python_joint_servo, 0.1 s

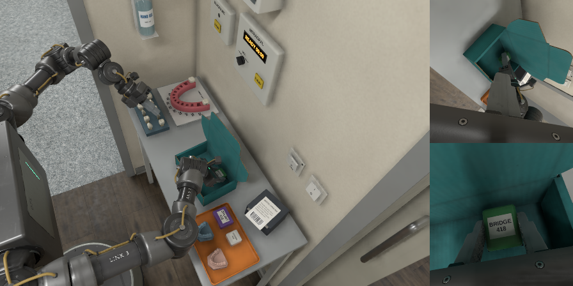R joints 75 3 -87 66 -53 -46 -51, 711 -1 39, 66 6 -75, 10 -100 0, 45. L joints 74 55 -49 124 -76 -11 21, 552 238 250, 54 -47 -69, 52 -45 72, 0. Torso joints 740. Base. Camera 354 -543 1122, 31 51 -80, 89 -45 5
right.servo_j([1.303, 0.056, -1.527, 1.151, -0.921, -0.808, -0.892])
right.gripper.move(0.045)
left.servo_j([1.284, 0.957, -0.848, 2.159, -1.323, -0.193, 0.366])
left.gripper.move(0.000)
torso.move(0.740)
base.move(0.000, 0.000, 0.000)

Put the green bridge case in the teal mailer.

right.servo_j([1.285, 0.052, -1.551, 1.129, -0.874, -0.800, -0.916])
right.gripper.move(0.055)
